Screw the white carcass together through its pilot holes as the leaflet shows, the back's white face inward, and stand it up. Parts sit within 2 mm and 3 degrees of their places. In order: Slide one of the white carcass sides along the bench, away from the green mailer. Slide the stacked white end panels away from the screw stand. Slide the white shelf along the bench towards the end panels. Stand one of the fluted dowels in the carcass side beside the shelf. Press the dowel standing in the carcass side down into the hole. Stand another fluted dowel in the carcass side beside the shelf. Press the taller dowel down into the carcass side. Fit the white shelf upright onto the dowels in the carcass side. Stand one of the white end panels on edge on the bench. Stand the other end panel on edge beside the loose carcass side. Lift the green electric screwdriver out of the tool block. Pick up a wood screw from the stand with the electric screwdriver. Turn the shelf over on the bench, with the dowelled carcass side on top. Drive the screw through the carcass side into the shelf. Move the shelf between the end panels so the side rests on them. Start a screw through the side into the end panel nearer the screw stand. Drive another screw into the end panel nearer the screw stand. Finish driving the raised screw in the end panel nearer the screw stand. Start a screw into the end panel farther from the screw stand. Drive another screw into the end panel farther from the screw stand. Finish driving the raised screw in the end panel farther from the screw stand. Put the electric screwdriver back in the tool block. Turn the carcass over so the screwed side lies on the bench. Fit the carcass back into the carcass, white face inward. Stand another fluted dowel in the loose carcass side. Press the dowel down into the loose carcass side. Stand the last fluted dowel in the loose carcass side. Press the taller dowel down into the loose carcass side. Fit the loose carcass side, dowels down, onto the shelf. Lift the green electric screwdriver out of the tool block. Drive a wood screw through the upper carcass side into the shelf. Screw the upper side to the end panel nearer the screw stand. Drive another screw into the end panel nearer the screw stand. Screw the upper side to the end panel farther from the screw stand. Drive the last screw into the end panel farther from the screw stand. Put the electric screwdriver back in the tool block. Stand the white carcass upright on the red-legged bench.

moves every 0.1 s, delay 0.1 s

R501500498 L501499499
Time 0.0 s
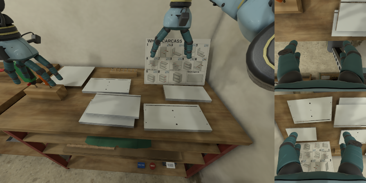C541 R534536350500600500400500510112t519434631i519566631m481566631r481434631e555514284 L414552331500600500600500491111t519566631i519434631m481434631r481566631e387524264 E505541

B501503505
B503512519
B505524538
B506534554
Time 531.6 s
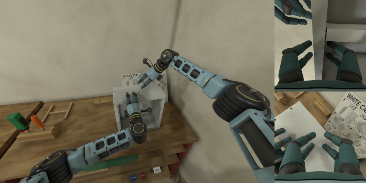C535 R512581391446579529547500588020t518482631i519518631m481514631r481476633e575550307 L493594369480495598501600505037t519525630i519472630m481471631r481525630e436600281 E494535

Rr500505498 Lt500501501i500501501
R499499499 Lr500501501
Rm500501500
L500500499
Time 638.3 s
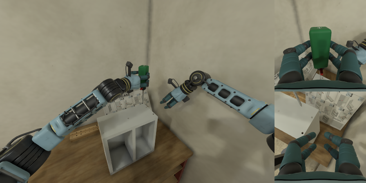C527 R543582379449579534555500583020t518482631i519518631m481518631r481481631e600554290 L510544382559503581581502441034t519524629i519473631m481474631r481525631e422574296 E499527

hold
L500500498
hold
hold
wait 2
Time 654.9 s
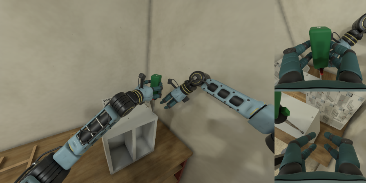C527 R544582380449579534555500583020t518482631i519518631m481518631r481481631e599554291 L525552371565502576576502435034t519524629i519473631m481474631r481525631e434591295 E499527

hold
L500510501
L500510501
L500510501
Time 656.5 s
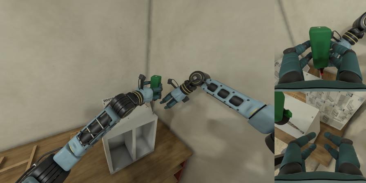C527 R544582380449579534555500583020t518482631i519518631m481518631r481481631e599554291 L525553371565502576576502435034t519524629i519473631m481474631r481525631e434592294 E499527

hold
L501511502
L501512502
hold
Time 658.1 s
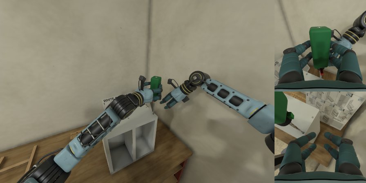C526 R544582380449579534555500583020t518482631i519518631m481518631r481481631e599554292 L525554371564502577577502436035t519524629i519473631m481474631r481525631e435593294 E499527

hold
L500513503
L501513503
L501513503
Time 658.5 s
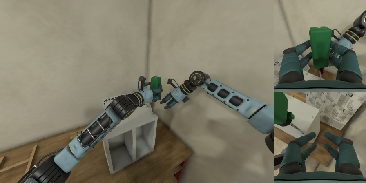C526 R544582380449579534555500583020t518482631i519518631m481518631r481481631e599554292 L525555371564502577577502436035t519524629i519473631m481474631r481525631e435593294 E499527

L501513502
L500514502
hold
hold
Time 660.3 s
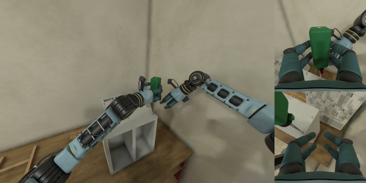C527 R543582380449579534555500583020t518482631i519518631m481518631r481481631e599554291 L525555371564503577577502436034t519524629i519473631m481474631r481525631e435593293 E499527

L487472488
L485472487
L485476489
L488481492
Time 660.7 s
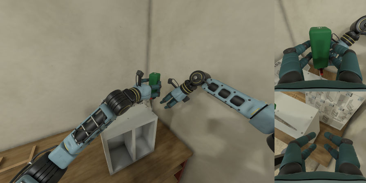C527 R543582379449579534555500583020t518482631i519518631m481518631r481481631e600554289 L522548367565504576576502435034t519524629i519473631m481474631r481525631e431589294 E499527

L491487495
L495492496
hold
hold
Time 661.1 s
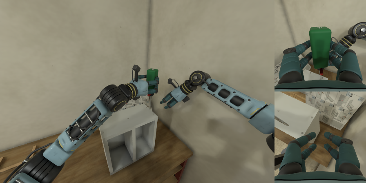C527 R543582379449579534555500583020t518482631i519518631m481518631r481481631e600554290 L519544366565504576576502435034t519524629i519473631m481474631r481525631e429587294 E499527

hold
hold
hold
hold
hold
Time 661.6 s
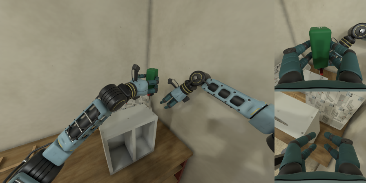C527 R543582379449579534555500583020t518482631i519518631m481518631r481481631e600554290 L519543366565504576576502435034t519524629i519473631m481474631r481525631e429587294 E499527

L499499499
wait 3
E502501
E517503
E546508
E582514
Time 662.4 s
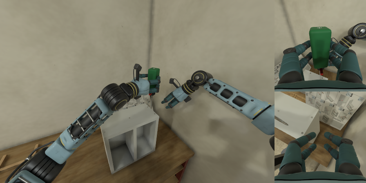C527 R548582378450579536558500582020t518482631i519518631m481518631r481481631e601554287 L523543365567504574574502433034t519524629i519473631m481474631r481525631e431587296 E501527

E613519
E633522
E636523
E623521
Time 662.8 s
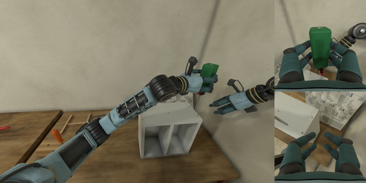C531 R608581343470579554588500548020t518482631i519518631m481518631r481481631e616552238 L580542343593504537537502407034t519524629i519473631m481474631r481525631e468585321 E527531

E595516
L498499499 E558510
hold
hold
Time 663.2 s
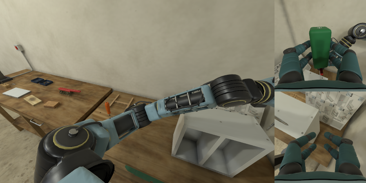C535 R643579295493579561599500512020t518482631i519518631m481518631r481481631e611551195 L617540306600504499499502400034t519524629i519473631m481474631r481525631e505584328 E549535

hold
hold
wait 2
R492499494499498501500 L492499508
R485498488499495503500 L486498517500501500500
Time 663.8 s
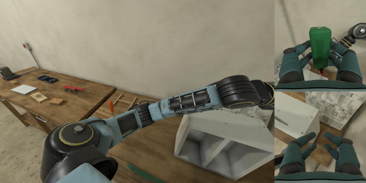C535 R644579292494579561600500510020t518482631i519518631m481518631r481481631e610551193 L619540303600504497497502400034t519524629i519473631m481474631r481525631e507584328 E550535

R475498480498491506500 L477498530500503500500e472497521
R466497474497487508500 L469498541500504500500e461495527
R457497467495483511500 L460499552500505500500e450493530
R449495464494478514500 L453500561500504500500e440491530
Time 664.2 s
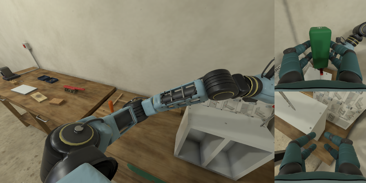C535 R637579286484579559598506519020t518482631i519518631m481518631r481482631e611552188 L612540312600504494494502400034t519524629i519473631m481474631r481525631e500584333 E550535

R443494463493474517500 L447501566500504500500
R440493466494471519500 L444503569500503499500
R441492470494470521500 L441505569
R444492474495471521500 L440507568
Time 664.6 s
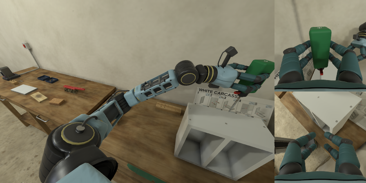C535 R620577275457578546588524542020t518482631i519518631m481518631r481482631e611553183 L597541332599504490490502401034t519524629i519473631m481474631r481525631e481581341 E550535

R448492478496473520500 L439509566
R454493481497475519500e500506511 L438510564
R461494484497479516500 L436512562500499500500
R468495486498483514500 L434513559500498500500
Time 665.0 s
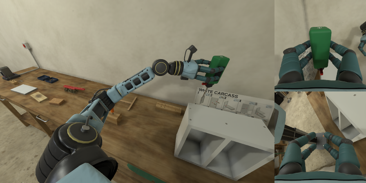C535 R604575268431568527566542563020t518482631i519518631m481518631r481482631e611555184 L579545353599503490489502401034t519524629i519473631m481474631r481525631e461580342 E550535

R476497489498488510500 L433516557500496500500
R482498492499491508500 L432517554501495500500
R489499494 L431520552501494500500
R494499496 L429521549501493500500
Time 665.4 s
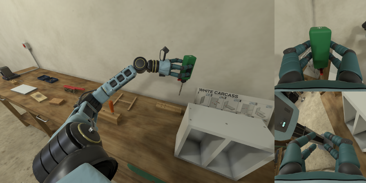C535 R596574265421560516552549570020t518482631i519518631m481518631r481482631e611557186 L558550371600503493493502400034t519524629i519473631m481474631r481525631e446581339 E550535

L428523546500492500500
L427524543500490500500
L425525541500489500500
L424527538500488501500
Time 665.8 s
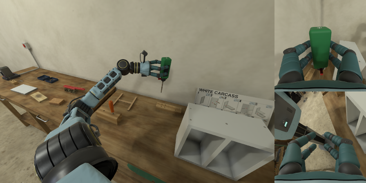C535 R596574265420559515550550570020t518482631i519518631m481518631r481482631e612557186 L537557386600503502502502400034t519524629i519473631m481474631r481525631e437586332 E550535

L422528534500487501500
L421530531500486501500
L420530526500484500500e485519472
L420532522500483500500e485519470
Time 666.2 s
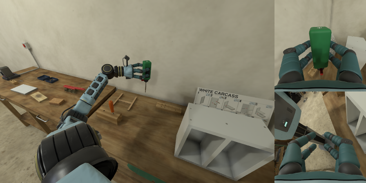C535 R596574265420559515550550570020t518482631i519518631m481518631r481482631e612557187 L513565398599503515515502401034t519524629i519473631m481474631r481525631e432593325 E550535

L419532516500482500500
L418533512500481500500
L417534506500480500500
L417535501499478500500
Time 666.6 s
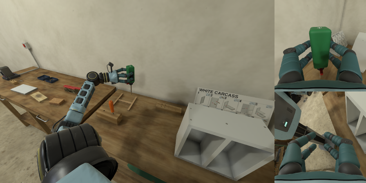C535 R596574265420559515550550570020t518482631i519518631m481518631r481482631e612557187 L488575404594502534534503406034t519524629i519473631m481474631r481525631e428599315 E550535

L418535495499477500500
L418535490499476501500e493518453
L420534485500476501500e495516452
L423534481500476501500e498515452
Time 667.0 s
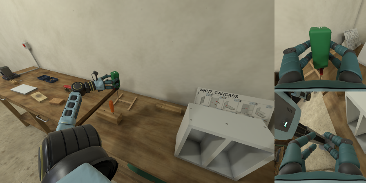C535 R596574265420559515550550570020t518482631i519518631m481518631r481482631e612557187 L463586404583503555555502417034t519524629i519473631m481474631r481525631e425605302 E550535

L431532479500477500500e503515456
L441531480500480500500e506513462
L458528484500485500500
L472526488500490500500
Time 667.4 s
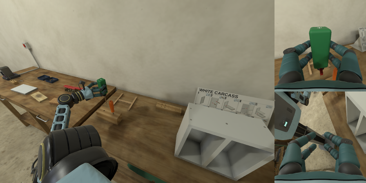C535 R596574265420559515550550570020t518482631i519518631m481518631r481482631e612557187 L442596399568503573573502432034t519524629i519473631m481474631r481525631e426610288 E550535

L486522493
L493518496
L498513497
L499509497
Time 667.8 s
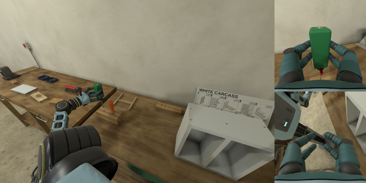C535 R596574265420559515550550570020t518482631i519518631m481518631r481482631e612557187 L436603398563503577577502437034t519524629i519473631m481474631r481525631e428613284 E550535

hold
L500501498
hold
hold
hold
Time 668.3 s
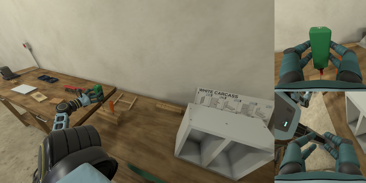C535 R596574265420559515550550570020t518482631i519518631m481518631r481482631e612557187 L436605397563503577577502437034t519524629i519473631m481474631r481525631e429613284 E550535

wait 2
R501500497 L501498497
hold
L501498497
R501500497
hold
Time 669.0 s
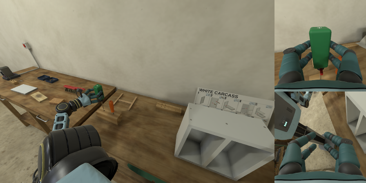C535 R596574265420559515550550570020t518482631i519518631m481518631r481482631e612557187 L437605397563503577577502437034t519524629i519473631m481474631r481525631e429613283 E550535

L500498498
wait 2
L501501498
L501505498
L502509498
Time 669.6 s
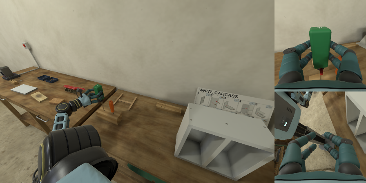C535 R596574265420559515550550570020t518482631i519518631m481518631r481482631e612557187 L437606397563503577577502437034t519524629i519473631m481474631r481525631e429613283 E550535

L501511498
L501514498
L500517498
L500521498
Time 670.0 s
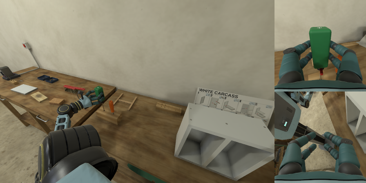C535 R596574265420559515550550570020t518482631i519518631m481518631r481482631e612557187 L437610397563503577577502437034t519524629i519473631m481474631r481525631e430614283 E550535

L500524498
L500526498
L500526498
L500523498
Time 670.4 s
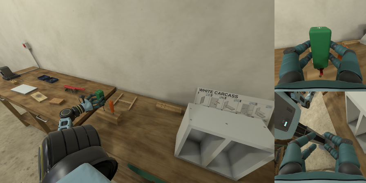C535 R596574265420559515550550570020t518482631i519518631m481518631r481482631e612557187 L437618397563503577577502437034t519524629i519473631m481474631r481525631e433616284 E550535

L500519498
L500512498
hold
L500502498
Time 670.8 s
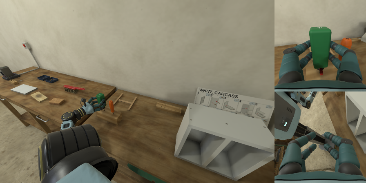C535 R596574265420559515550550570020t518482631i519518631m481518631r481482631e612557187 L437624397563502577577502437034t519524629i519473631m481474631r481525631e435617285 E550535

hold
hold
L500498499499500500500
hold
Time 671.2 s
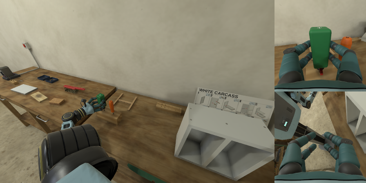C535 R596574265420559515550550570020t518482631i519518631m481518631r481482631e612557187 L437624397563503577577502437034t519524629i519473631m481474631r481525631e435617285 E550535

L500498498
Lt500463479i499554459m499554459r499448460
Lt500482493i499530488m499530488r499471488
L500499498t500501500i500499500m500499500r500501500
Lt500502500i500497500m500497500r500503500
Lt500504500i500496500m500496500r500504500
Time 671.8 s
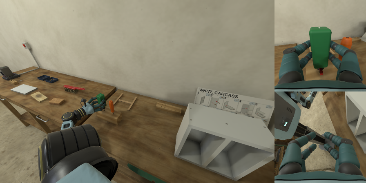C535 R596574265420559515550550570020t518482631i519518631m481518631r481482631e612557187 L437624397563503577577502437037t519525629i519472631m481473631r481526631e435617285 E550535

Lt500512501i500489500m500489500r500512500
Lt500514501i500488500m500489500r500512500
Lt500509501i500493500m500492500r500509500
Li500498500m500497500
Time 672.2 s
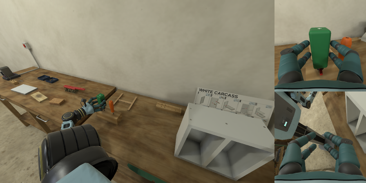C535 R596574265420559515550550570020t518482631i519518631m481518631r481482631e612557187 L437624397563503577577502437056t519536630i519463631m481464631r481535631e434617285 E550535

L499499499
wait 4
L499500499
hold
hold
hold
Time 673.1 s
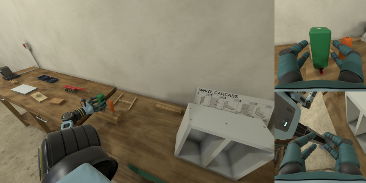C535 R596574265420559515550550570020t518482631i519518631m481518631r481482631e612557187 L437624397563503577577502437062t519539631i519461631m481461631r481539631e434617285 E550535

R492505498504502498500t500491500i500509500m500509500r500492500 L496499495
R485512498509504496500t500490500i500510500m500510500r500490500 L491499489
R476523499516508494500i500509500 L485498481
R471531501522512493500 L479498473
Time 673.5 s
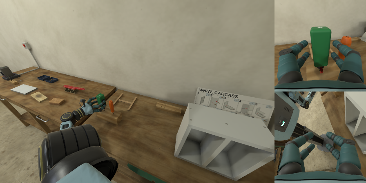C535 R594576265422560520553546572035t518474631i519525631m481525631r481475631e612558184 L435624395563503577577502437062t519539631i519461631m481461631r481539631e434617284 E550535

R470539506528518493500 L475497467
R473545513532523493500 L472497464
R480549521533528495500 L472498464e491495478
R487551527533532497500 L473498467
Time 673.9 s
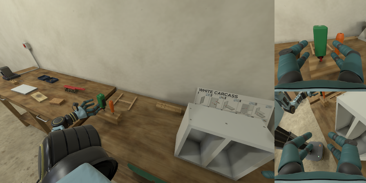C535 R586588269433555550569520570040t518472631i519528631m481528631r481472631e609564169 L428624386563503578578502437062t519539631i519461631m481461631r481539631e433616279 E550535

R494551532531536499500 L477499472
R499551534529539500500 L481499477
R503551534526542500500 L486499482
R504551532523543501500 L490499487
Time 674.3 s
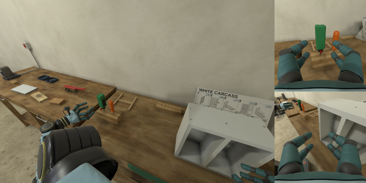C535 R584603281459534585590500543040t518472631i519528631m481528631r481472631e604572159 L421623378563503577577502437062t519539631i519461631m481461631r481539631e431614274 E550535

R504548528521542501500e489549519 L494499492
R502545524518541502500e486553527
R500540519515537501500
R499536516512534501500 L499500499
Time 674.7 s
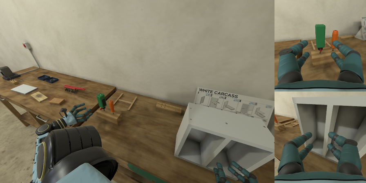C535 R586617290500513599600497501040t518472631i519528631m481528631r481472631e600586163 L419623375563503577577502437062t519539631i519461631m481461631r481539631e430614272 E550535

R497531511509528500500
R497525509507523501500
R497519506505518500500
R498513504504513500500
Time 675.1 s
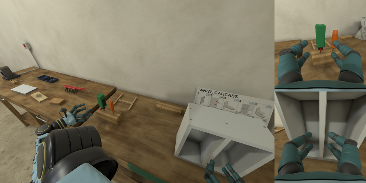C535 R587627294529503596596499471040t518472631i519528631m481528631r481472631e594600171 L419623375563503577577502437062t519539631i519461631m481461631r481539631e430614272 E550535

R499508502503508500500
hold
hold
hold
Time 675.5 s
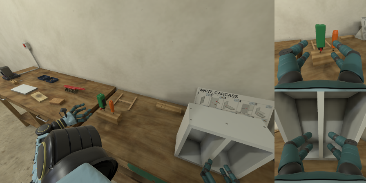C535 R587629295537500593593500463040t518472631i519528631m481528631r481472631e590606175 L419623375563503577577502437062t519539631i519461631m481461631r481539631e430614272 E550535

hold
hold
hold
R500500500
R501500500
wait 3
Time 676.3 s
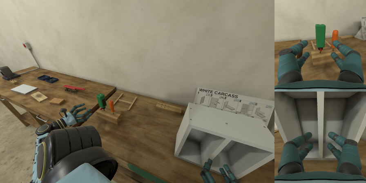C535 R587629295537500593593500463040t518472631i519528631m481528631r481472631e590606176 L419623375563503577577502437062t519539631i519461631m481461631r481539631e430614272 E550535

R502500504500501500500
R504500509
R507500516
R510499522500501500500
R512499526
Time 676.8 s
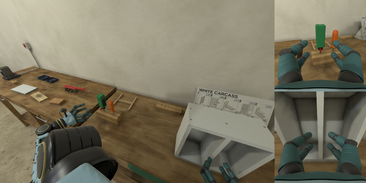C535 R588630298538500592592500462040t518472631i519528631m481528631r481472631e590607178 L419623375563503577577502437062t519539631i519461631m481461631r481539631e430614272 E550535

R512500529
R513500529
R513499530
R513500529
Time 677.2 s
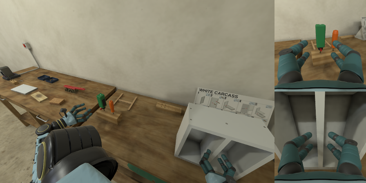C535 R591629307539499592592500461040t518472631i519528631m481528631r481472631e590608185 L419623375563503577577502437062t519539631i519461631m481461631r481539631e430614272 E550535

R513499529
R511500526
R510499523
R508500518
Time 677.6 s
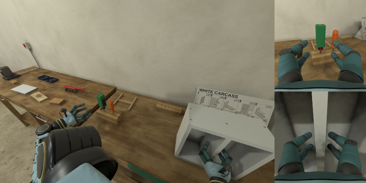C535 R595629316539500592592500461040t518472631i519528631m481528631r481472631e589608193 L419623375563503577577502437062t519539631i519461631m481461631r481539631e430614272 E550535

R507499513
R504499508
hold
hold
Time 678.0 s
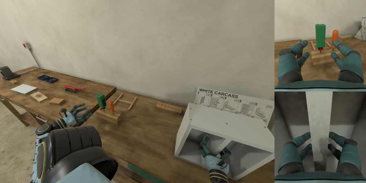C535 R598629321539500592592500461040t518472631i519528631m481528631r481472631e589608198 L419623375563503577577502437062t519539631i519461631m481461631r481539631e430614271 E550535

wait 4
R500499498
hold
hold
hold
Rt500505500i500495500m500495500r500505500
hold
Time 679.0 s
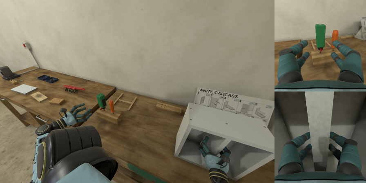C535 R598629322539500592592500461040t518472631i519528631m481528631r481472631e589608198 L419623375563503577577502437062t519539631i519461631m481461631r481539631e430614272 E550535

Ri500495500m500495500r500505500
Rt500505500i500495500m500495500r500505500
Ri500495500m500495500r500505500
Rt500504500i500495500m500495500r500505500
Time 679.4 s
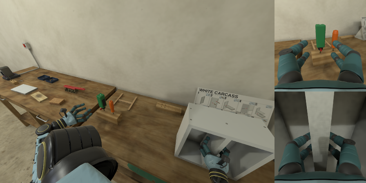C535 R598629322539500592592500461030t518477631i519523631m481523631r481477631e589608198 L419623375563503577577502437062t519539631i519461631m481461631r481539631e430614272 E550535

Rt500504500i500495500m500495500r500505500
Rt500504500i500495500m500495500r500505500
Rt500504500i500495500m500495500r500505500
Rt500504500i500495500m500495500r500505500
